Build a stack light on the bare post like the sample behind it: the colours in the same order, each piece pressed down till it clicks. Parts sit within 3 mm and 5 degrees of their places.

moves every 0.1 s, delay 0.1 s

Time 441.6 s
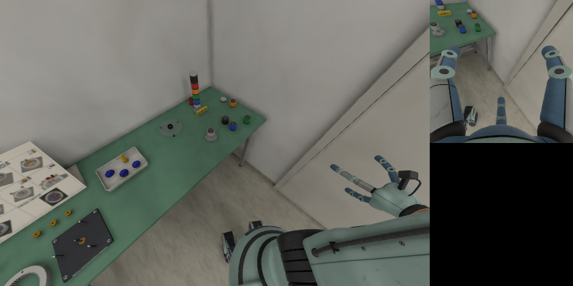C554 R614611299494546589595531490142t500418647i571541647m429541647e573508252

hold
B503499502
B510497508
B521495517
B532492525
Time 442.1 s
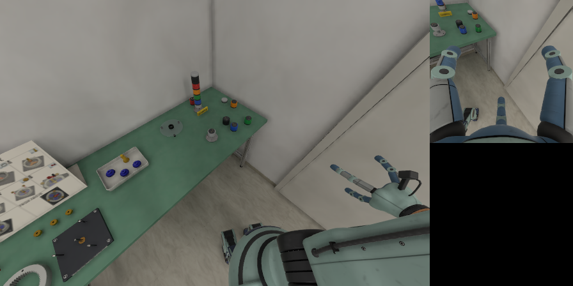C554 R614611299494546589595531490142t500418647i571541647m429541647e574508253

B541490532
B549488538
B556487543
B561486547
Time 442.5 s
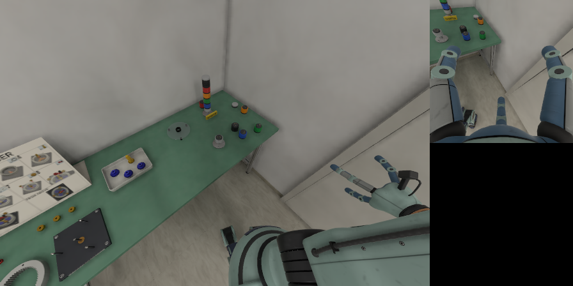C554 R614611299494546589595531490142t500418647i571541647m429541647e573508253

B564486550
B565486551
B565486551
B563486549
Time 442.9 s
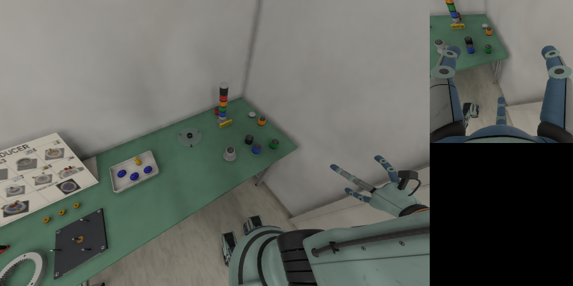C554 R613611299494546589595531490142t500418647i571541647m429541647e573508252

B559487546
B553488542
B546489536
B538491530
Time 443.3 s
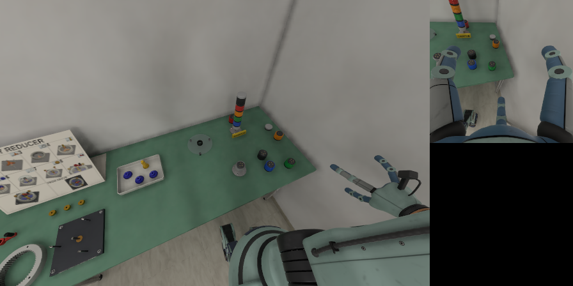C554 R614611299494546588595531490142t500418647i571541647m429541647e573508251

B529493523
B518496515
B507498506
hold
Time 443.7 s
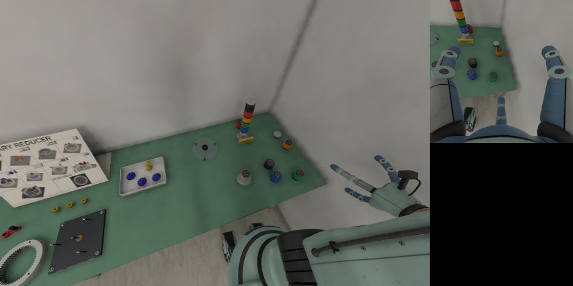C554 R614611299494546588595531490142t500418647i571541647m429541647e573508251

hold
hold
hold
hold
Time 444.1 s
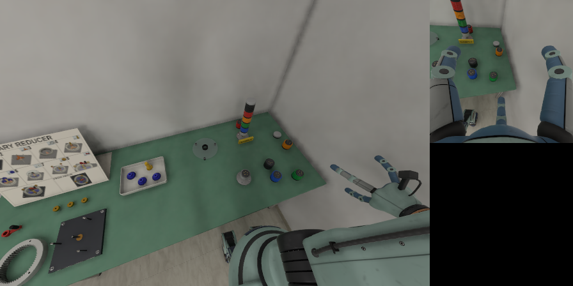C554 R614611299494546589595531490142t500418647i571541647m429541647e573508252

hold
hold
R498503502500497498500t500511500i491495500m509495500
R495508505499492494500t500512500i490494500m510494500
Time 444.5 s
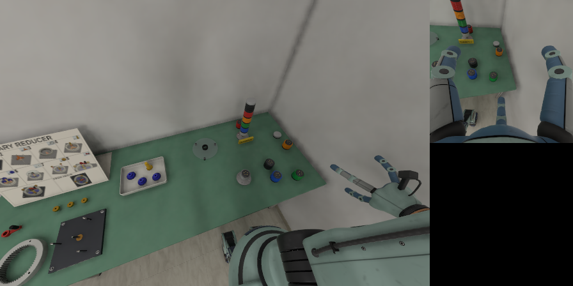C554 R613612299493546588595530492142t500421647i569539647m431539647e574508252

R490514508499486490500t500511500i491495500m509495500
R486520511499480486500t500507499i491495499m509495499
R484523513498477483500t500506500i491495500m509495500
R482525515498475481500t500505500i491495500m509495500
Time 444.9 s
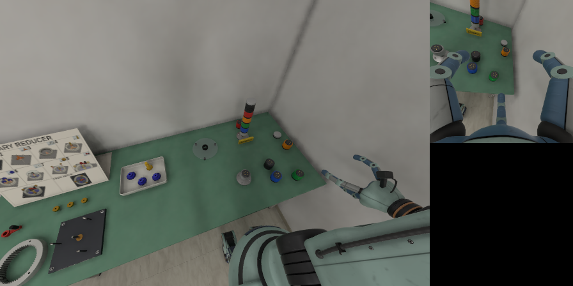C554 R607620304479551584598510518113t500434647i555532647m445532647e581511256

R481526515498474481500t500506500i490494500m510494500
R481526515498474481500t500507500i490494500m510494500
R481526515498474480500t500508500i490494500m510494500
R481525515498474481500t500508500i490494500m510494500
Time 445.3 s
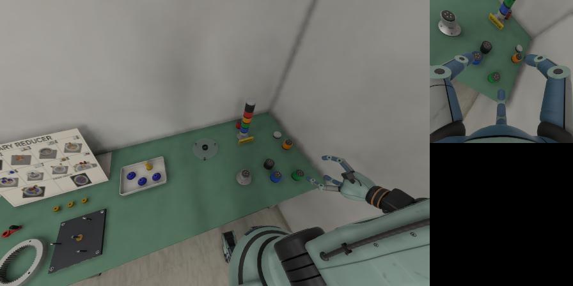C554 R598632310465561571582484554090t500442647i544525647m456525647e585514264

R481525515498474481500t500508500i496498500m504498500
R481525515498475481500t500508500i496498500m504498500
R481525515498475481500t500508500i497498500m503498500
R480525516498474480500t500502500i495497499m505497499
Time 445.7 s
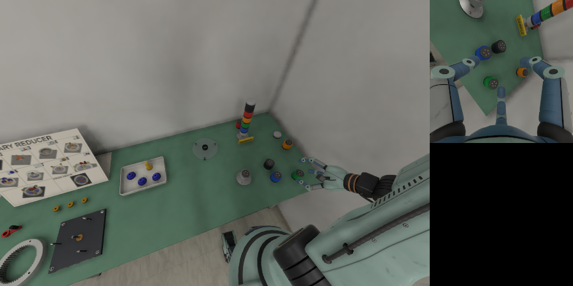C554 R590643316460574554548466581074t500453647i538522647m462522647e583517273

R480525516498474480500t500510498i483490496m517490496
R480524515498475481500t500503499i496498499m504498499
R481523514498477482500t500513498i490494497m510494497
R483522513498479484500t500500501i508505502m492505502
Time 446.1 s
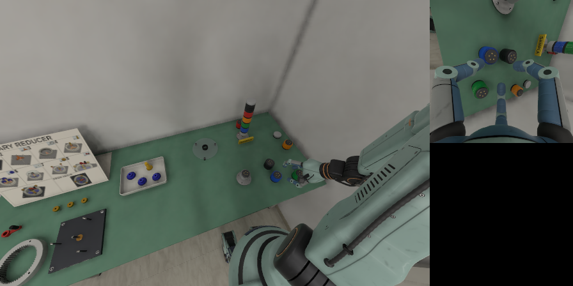C554 R581654322465586537503461592054t500460646i528516645m472516645e577519283

R488515509499485488500
R493509505499491493500
R496504502500496497500
R498502501500498498500
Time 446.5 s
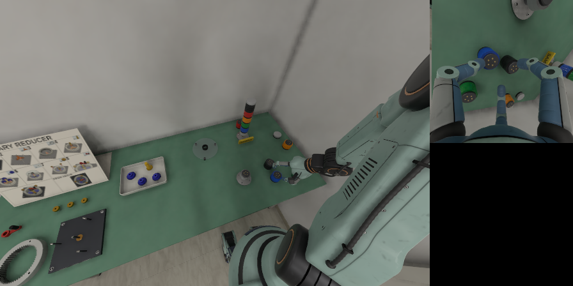C554 R578659325471590531484463592065t500459647i535520647m465520647e574521288

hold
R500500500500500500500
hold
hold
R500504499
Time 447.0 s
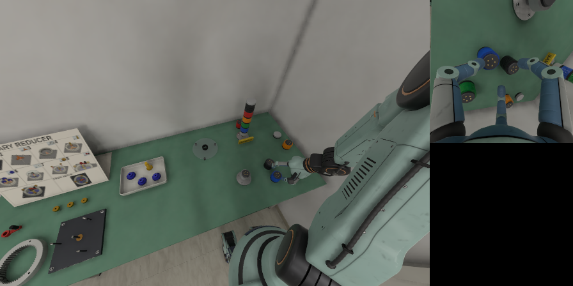C554 R578660325471591531483463591066t500459647i535521647m465521647e574521288

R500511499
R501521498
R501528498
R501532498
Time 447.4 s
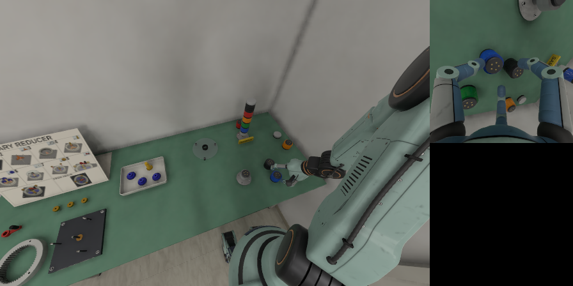C554 R578668324471591531483463591066t500459647i535521647m465521647e579527294

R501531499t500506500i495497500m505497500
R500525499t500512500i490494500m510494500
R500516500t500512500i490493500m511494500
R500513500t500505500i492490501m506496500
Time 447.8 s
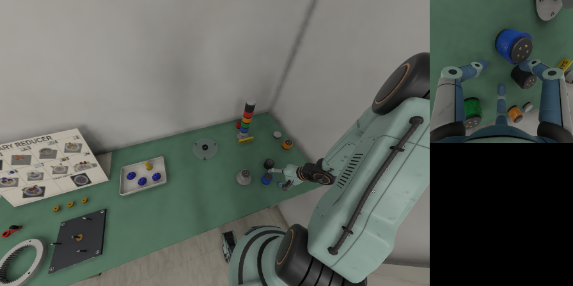C554 R578677324469590532483462591055t500469647i532530646m472516647e585535300

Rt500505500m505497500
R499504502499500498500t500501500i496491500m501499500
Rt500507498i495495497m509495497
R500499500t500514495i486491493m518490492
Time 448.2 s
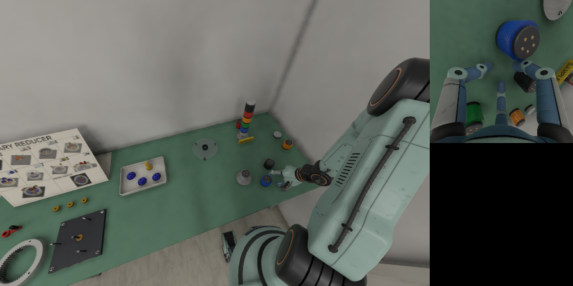C554 R578679324471591531483463591038t500474646i525514646m477513646e585537302

Rt500517494i483490492m521488490
R500498500t500494502i502502502m493504502
R500493500m486508506
R500484500t500485504i512507505m483510506
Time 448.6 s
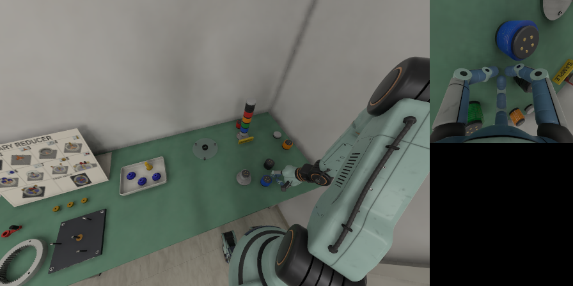C554 R578678324471591531483463591027t500477645i519511645m483510644e584535301

R500471500t500481501i517509502m481511502
R499460500500499500500i514508501
R495463498500495500500
R489473496500490501500
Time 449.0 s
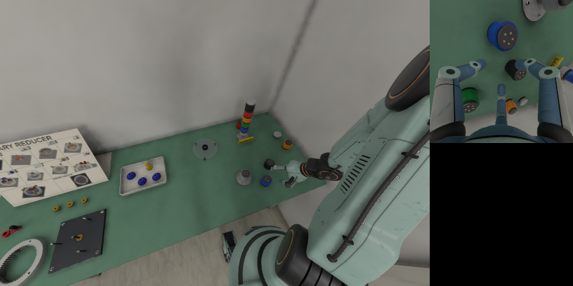C554 R577664324470591530480463591064t500459646i534520647m466520646e577523291

R479487492500485501500
R470498489500483500500
R474503491500486500500
R483504494499491500500
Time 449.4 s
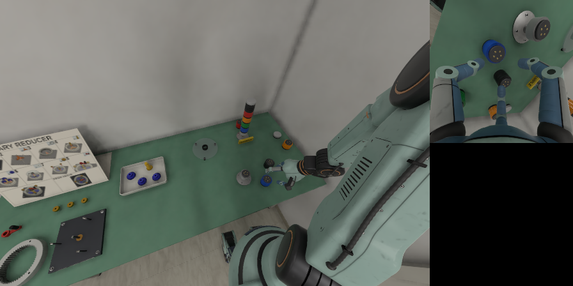C554 R567661320465591523461463584067t500459646i536521647m464521646e571520289

R491503496
R496501498500498501500
hold
hold
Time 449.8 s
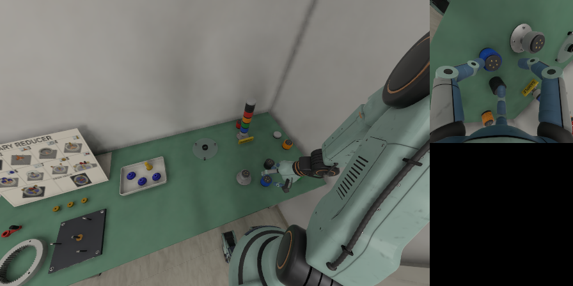C554 R564661318463590521457463583067t500459646i536521647m464521646e570521290

hold
R500508500
R500517500
R500529500
R500537500t500505500i495497500m505497500
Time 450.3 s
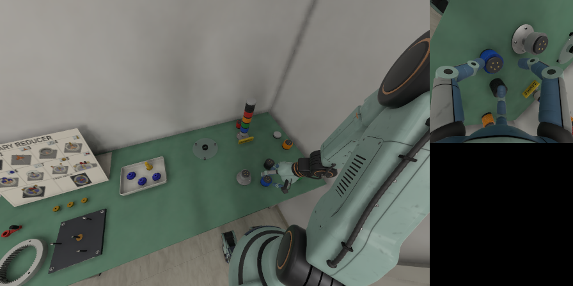C554 R564666319463590521457463583067t500459646i536521647m464521646e574527296

R500533500500500499500t500511500i490494500m510494500
R500524500t500511500i490494500m510494500
R500512500t500508500
Rt500506498i491495496m508495497
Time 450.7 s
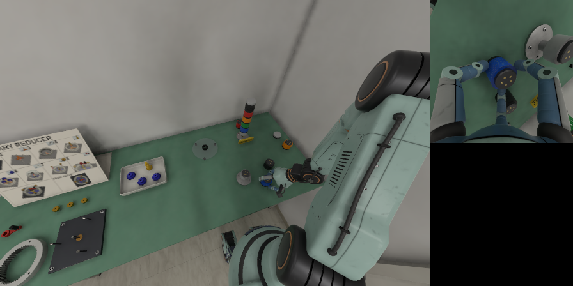C554 R564679318463591521457464583049t500468646i528516647m472517647e579536304

Rt500514495i479488490m521487491
Rt500523489i468482481m531481482
R500501500i469482483
Ri470483484
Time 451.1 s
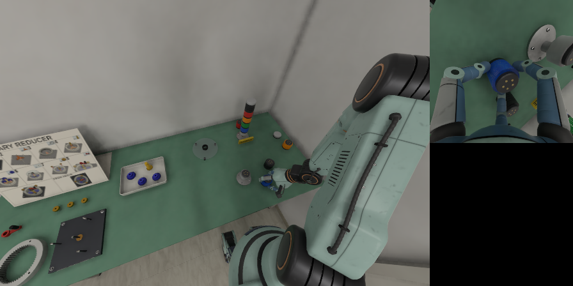C554 R564679318464591521457464583045t500470645i526515645m473516646e579536305

Rt500522491
R500499501t500521491
R500494501
R500487500
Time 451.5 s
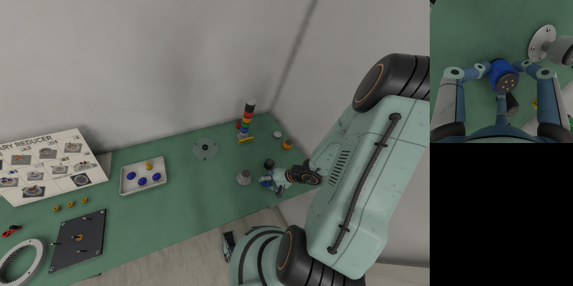C554 R564679319464591521457464583045t500470645i526515645m473516646e578535304

R497474501501498502500
R493463503502496503500
R483459506502494504500
R473462510502493505500
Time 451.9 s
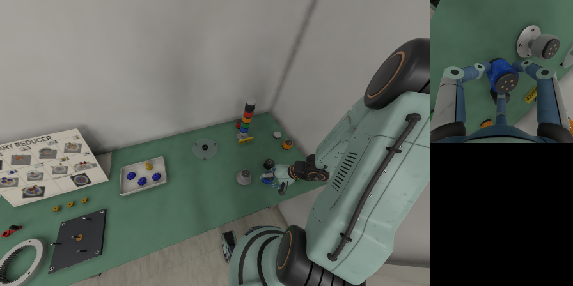C554 R562666319461589521455461580045t500470645i526515645m473516646e571524294

R464468514500493501500t500522491i471485485
R459476517497494495500
R458483517497494493500
R461488515497495493500
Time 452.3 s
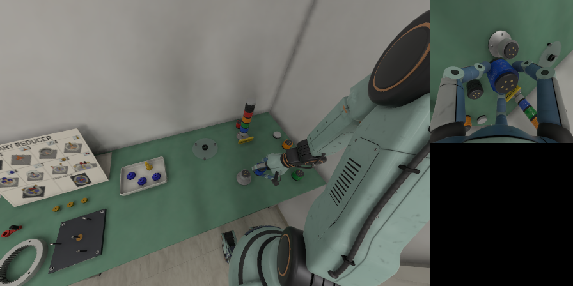C554 R546654325461591516446464576045t500470645i526515645m473516646e556516286

R472493511498497496500
R484497507500498499500
R492499503
R496499501
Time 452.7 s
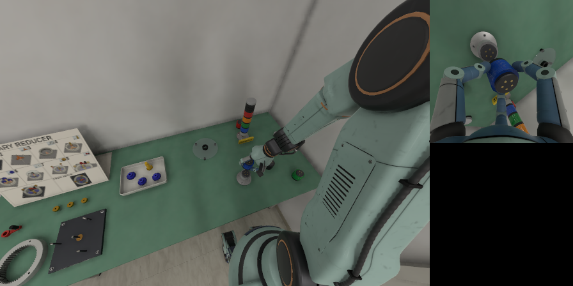C554 R535652329466593512440469574045t500470645i526515645m473516646e550515285

hold
hold
hold
R501505496
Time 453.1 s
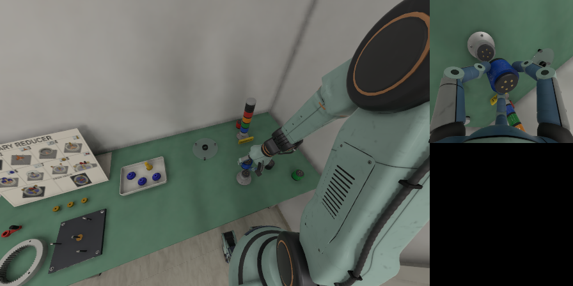C554 R535651329465593512441468574045t500470645i526515645m473516646e550515285

R502512491500500499500
R503520486
R503524485501500499500
R502521490
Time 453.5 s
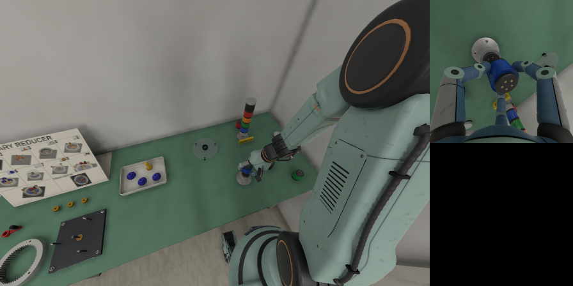C554 R536659324466593513440468574045t500470645i526515645m473516646e551518290

R501515496
R500512499
R500511499
R499512499
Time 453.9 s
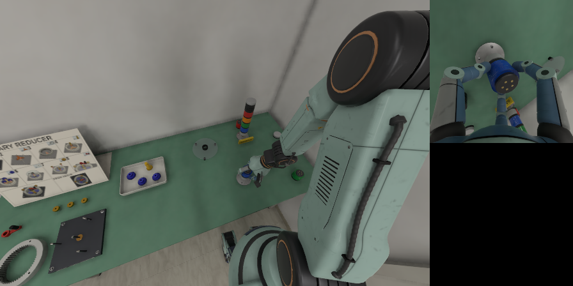C554 R536664324466593513440468573044t500471645i526515645m473517646e552521295

R499513499i470485485
R499511499i471482484m530481484
hold
hold
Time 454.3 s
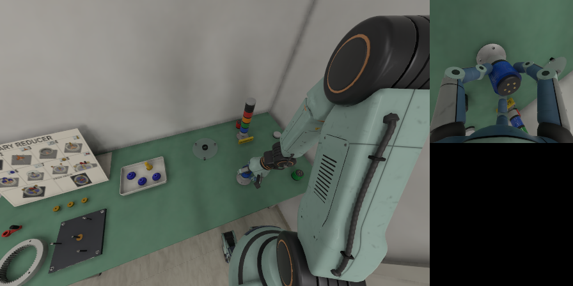C554 R536665323467593514440468573044t500474643i525518645m473520645e552522297

R498503501t500513495i478485489m523483490
R498498501t500505499i492494498m508494498
R498498501t500499500i500501500m500501500
R498499500499499500500t500499499i502503500m498503500
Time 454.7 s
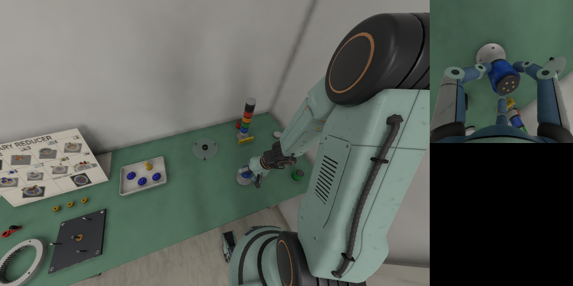C554 R536664323467593513440468574047t500471645i526517646m471519645e552521295

Rt500497499i504504500m497504500
Rt500490501i509504500m493504500
Rt500488502m493502501
Rt500491502i505501501m496499501
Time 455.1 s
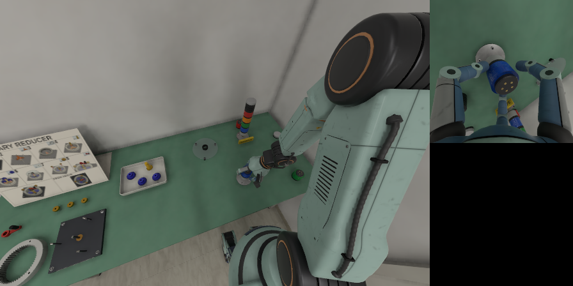C554 R536664323467594512440469573063t500462645i533521646m465523646e552521295

R501496500
R501490500
R500479500i501499500
R499466500m500499500
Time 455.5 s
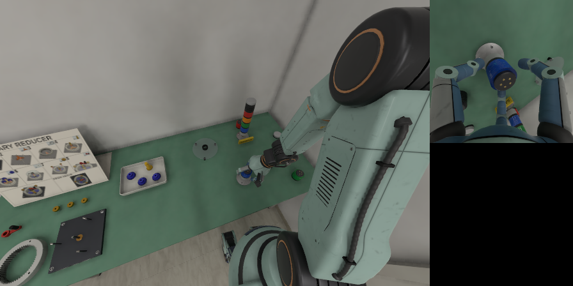C554 R536659323467593512440469573067t500458646i535521647m464521646e551518290

R503462501501503501500
R509467503501507502500
R520477507502512505500
R535488512505516509500
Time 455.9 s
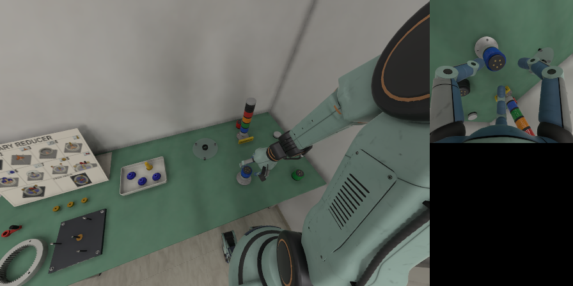C554 R540645325465592518449465579067t500458646i536520647m464521646e551510276

R546499514506519510500
R552507513506521508500
R552511510505521505500
R552513506502521502500
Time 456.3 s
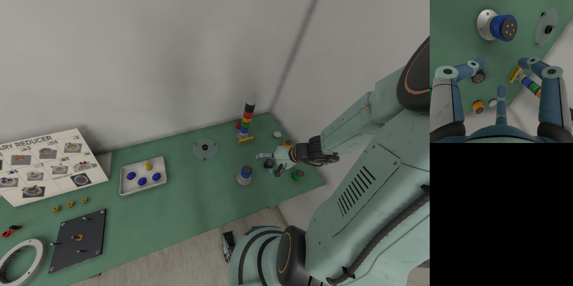C554 R561647331462585537479453586067t500458646i536520647m464521646e563514281

R551514502500521500500
R551515499499522499500
R551517496497522498500
R550517494493521497500
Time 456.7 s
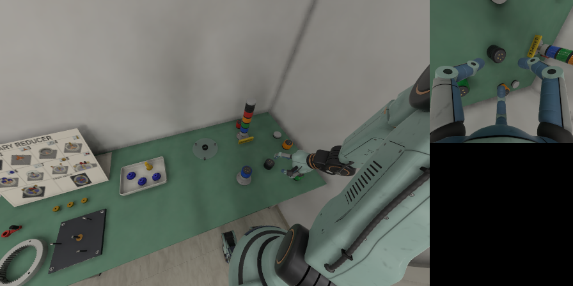C554 R584653331475586546507455589067t500458646i536520647m464521646e574519284

R548517492492521497500
R545517491493520497500
R536514491495516498500
R525509494497511499500
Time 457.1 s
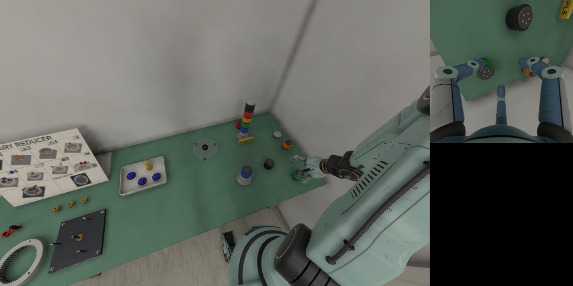C554 R603660327490590542531463587067t500458646i536520647m464521646e583523285

R514505496499506499500
R506502499500503499500
R502501500
hold
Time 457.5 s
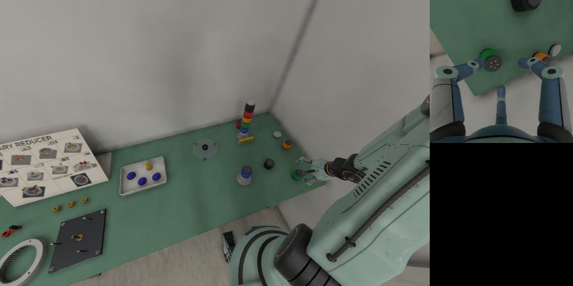C554 R608662326493591542536463586067t500458646i536520647m464521646e585524286

hold
hold
R500508500
R500517500
R501529501
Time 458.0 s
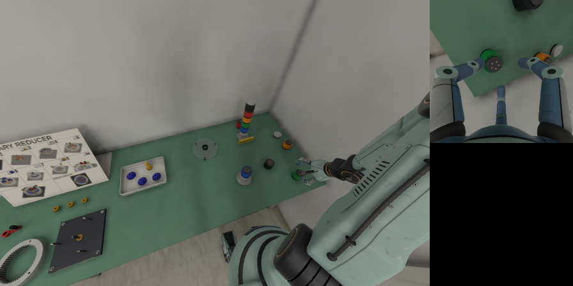C554 R608665326493591542536463586067t500458646i536520647m464521646e587526288

R500537501t500505500i495497500m505497500
R500533501t500511500i489494500m510494500
R500523500t500511500i489494500m510494500
R500512499t500511500i491495500m510495500
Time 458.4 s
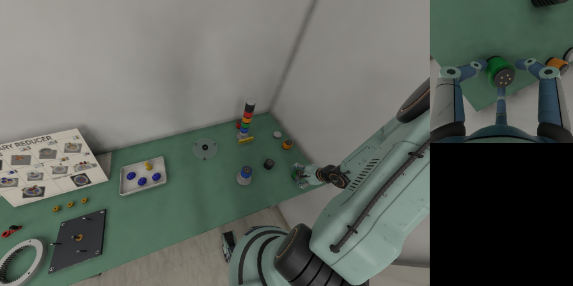C554 R608679327493591542536463586050t500467646i528516647m471516647e595537295

Rt500504499i492496497m508496497
Rt500512495i479488490m520488490
Rt500521490i469482481m531481482
Rt500522490i469483482
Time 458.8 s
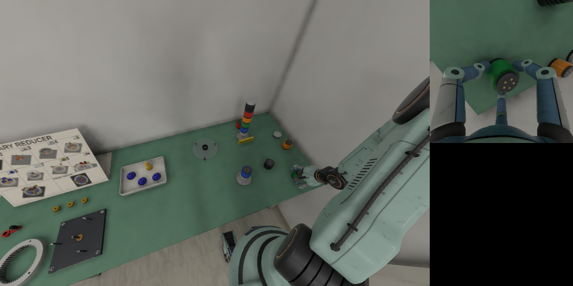C554 R608679327493591542536463586045t500470645i527514646m473516646e595538295

hold
R500500500i471485484
R500494500
R499486500500499500500
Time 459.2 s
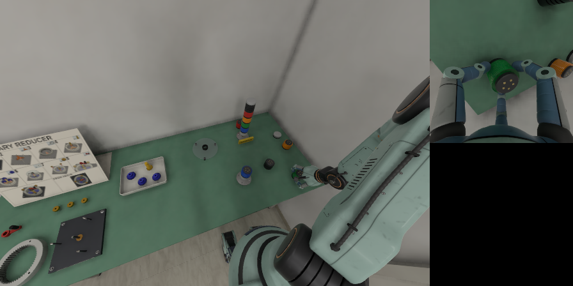C554 R608678327493591542536463586045t500470645i526514645m473516646e594537295

R491475500502493500500
R481469500504486501500
R469469500506481502500
R459473500507479503500
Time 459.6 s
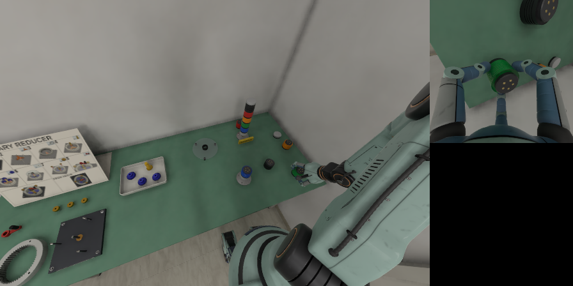C554 R600667327485588544521459589045t500470645i526514645m473516646e588528289

R452476501506477503500
R450479501504477502500
R450480501502478502500
R449480501500477501500
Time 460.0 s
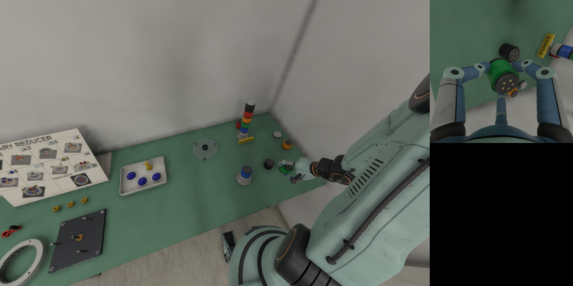C554 R578657327468585542493454588045t500470645i526514645m473516646e577521286

R449481501499477500500i471486485
R449481502499477499500
R449480503497477497500
R449480502495478493500
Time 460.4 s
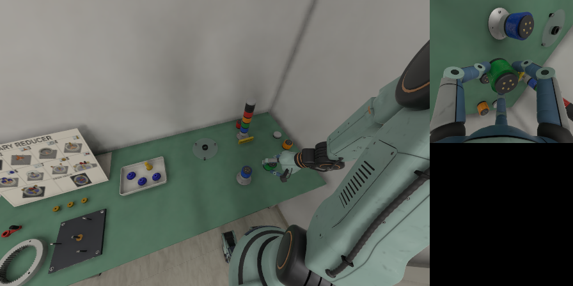C554 R556648327459587527462457582045t500470645i526514645m472516646e562514282

R451481502495479492500
R455483502496481494500
R468488502498486497500
R482493501499491499500
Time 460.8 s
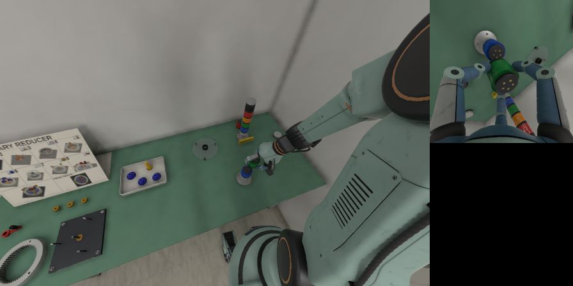C554 R538642327463592511437466570044t500470645i526514645m472516646e551510275

R491496501
R495498501500498501500
R498499500
hold
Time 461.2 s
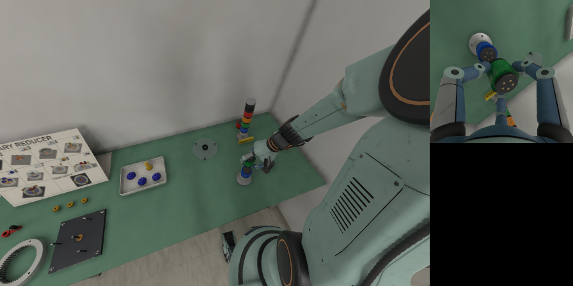C554 R535641327462592509434466568044t500470645i526514645m472516646e550510275

Ri471487485
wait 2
R500506497500500499500
R501513494501500498500
R501521492501500497500
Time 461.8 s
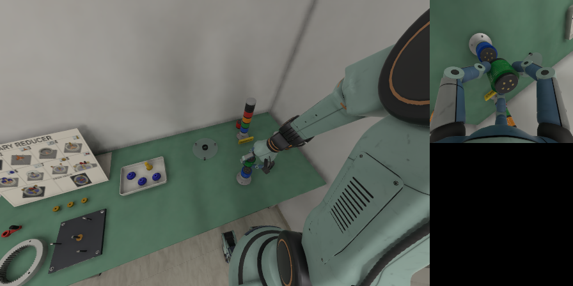C554 R535643326463592509434467568045t500470645i526515645m472515646e550511277

R501525491500500497500
R501522494500500498500
R501515497
R500511499
